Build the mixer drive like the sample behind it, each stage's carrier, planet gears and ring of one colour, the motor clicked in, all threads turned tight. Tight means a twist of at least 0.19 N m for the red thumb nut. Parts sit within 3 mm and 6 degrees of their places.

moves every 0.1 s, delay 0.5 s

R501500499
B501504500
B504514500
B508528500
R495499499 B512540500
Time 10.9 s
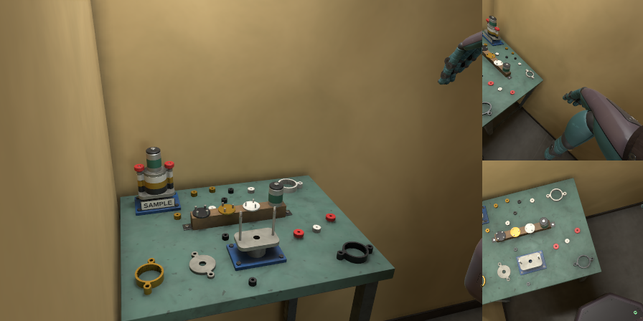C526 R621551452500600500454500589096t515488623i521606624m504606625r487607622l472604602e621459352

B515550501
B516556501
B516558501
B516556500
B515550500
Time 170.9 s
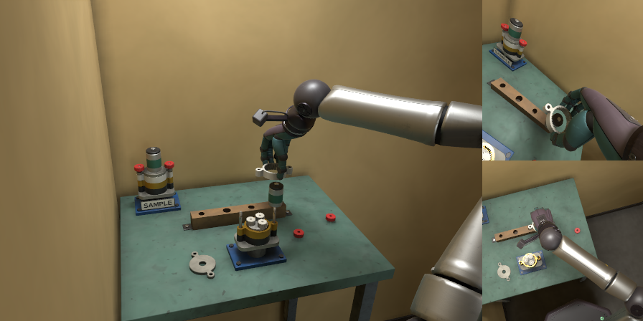C526 R520607454500600501461499592052t515514624i521581625m504581625r488575622l472577609e609554382

R495505485
hold
hold
R500500499500499500500
hold
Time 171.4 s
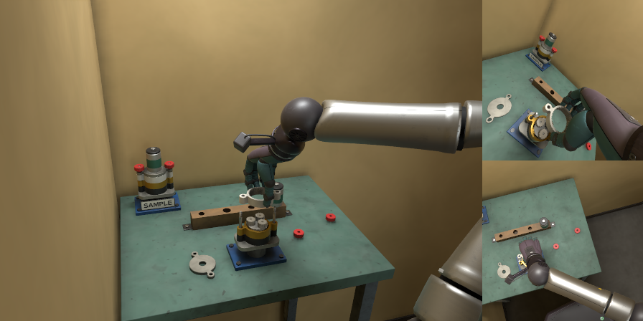C526 R512609428500600500458500591052t515514624i521581625m504581625r488575622l472577609e608547372

hold
hold
hold
hold
R501500499500501500500
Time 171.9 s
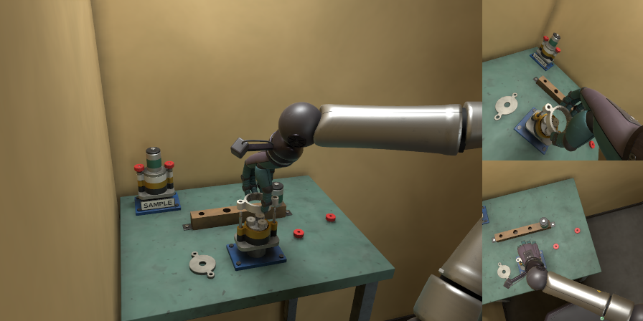C526 R511610427500600500457500590052t515514624i521581625m504581625r488575622l472577609e608547372

R502502499
R502505498t502517498i499489499
R502506499500501500500
R501506499
R501506499
R500506499
R500507499
R501507499
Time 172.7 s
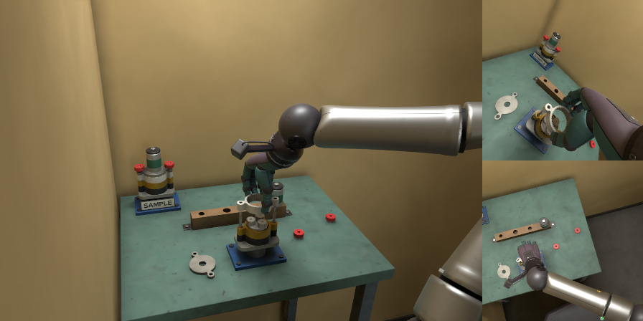C526 R511611427500600500458500591052t516514624i521581625m504581625r488575622l472577609e608547372

R501507499
R501506499
R500506499
R500506499
R501507499
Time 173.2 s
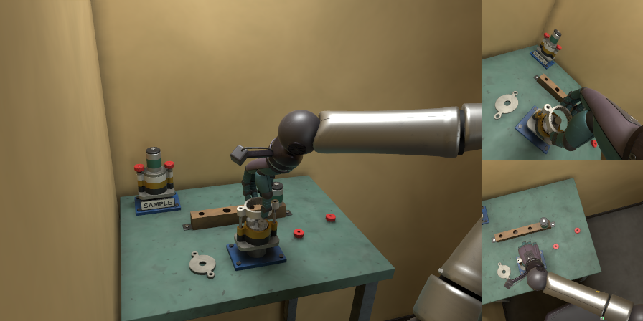C526 R511614427500600500458500591052t516514624i521581625m504581625r488575622l472577609e607547372

R501507499
R501507499
R501506499
R501506499
R501506499
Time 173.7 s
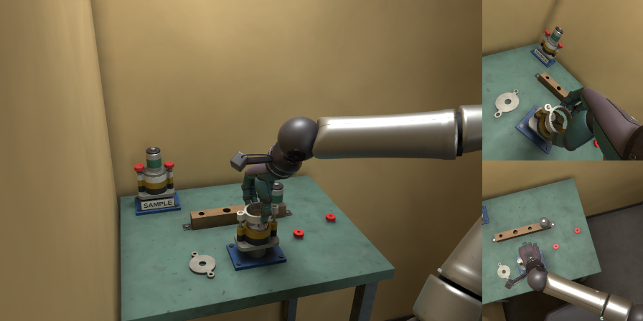C526 R511617427500600500458500591052t516514624i521581625m504581625r488575622l472577609e606547372

R500506499
R500505499e500501503
hold
Rt500517498m501493499
hold
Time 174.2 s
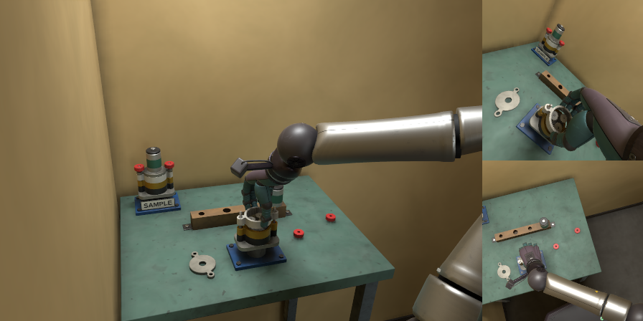C526 R511620427500600500458500591052t516514624i521581625m504581625r488575622l472577609e606546372

R501500499
hold
hold
hold
Rt501509499i499494499m500497499
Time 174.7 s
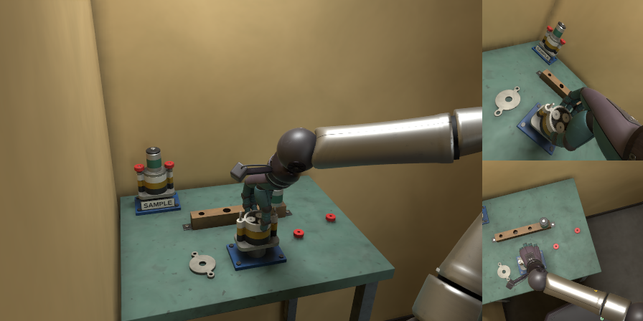C526 R511621427500600500458500591052t516514624i521581625m504581625r488575622l472577609e606547373

Rt500499500i500499500m500499500
Rt500498500i500502500m500502500r500502500l500502500
Rt500496500i500504500m500504500r500505500l500505500
Rt500494500i500506500m500506500r500512500l500512500
Rl500509500
Rt500497500i500501500m500502500l501505500
Rl501501500
Rt500501500m500499500
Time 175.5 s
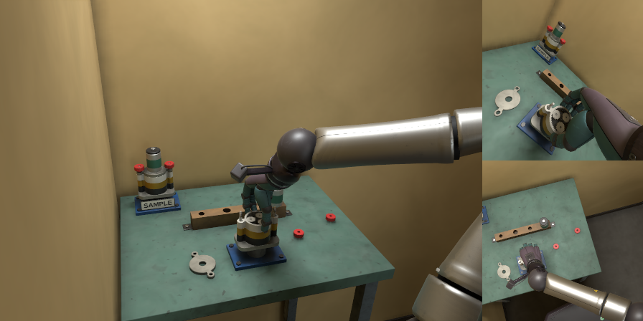C526 R511621427500600500458500591057t515511624i521583625m504583625r488577622l472579609e606547373

hold
hold
R500496499
R500492499
R500489499
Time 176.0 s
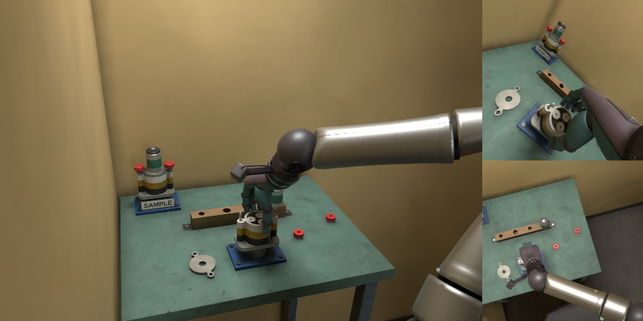C526 R512621427500600500458500591065t515507624i521587625m504587625r488587622l473589609e606547373

R501488499
R501491500
hold
hold
R500499499
hold
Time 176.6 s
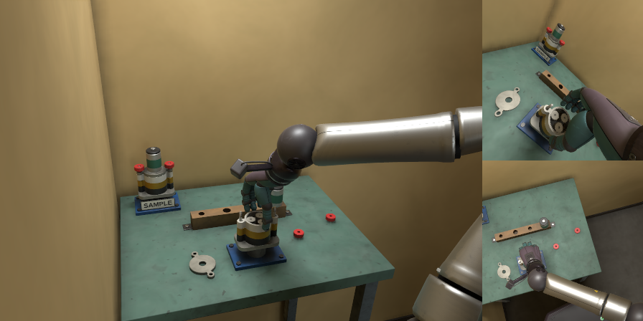C526 R511619427500600500458500591064t515507624i521586625m504586625r488587622l473589609e606547372

hold
Rt500499500i500501500m500499500
Rt500495501i499506501m500487496r500494499l500498500
Rt500489500i497513500m501467479r500472489l502481501
Rt500484499i495516499m501461461r502455466l506456487
Rt500486498i495513498m501472459r502462450l507453464
Rt500491498i497507498m500489470r502481456l503471454
Rm501497486r501497476l500492464
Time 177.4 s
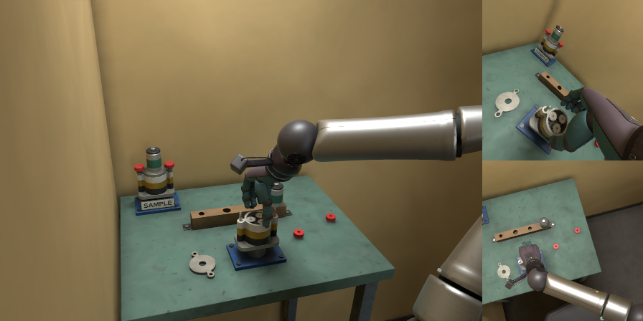C526 R511617427500600500458500591064t515507625i521587625m504586625r488587622l473589609e606547372

Rm501499494l499501483
Rl501500497
Rl501501497
Rl501500498
hold
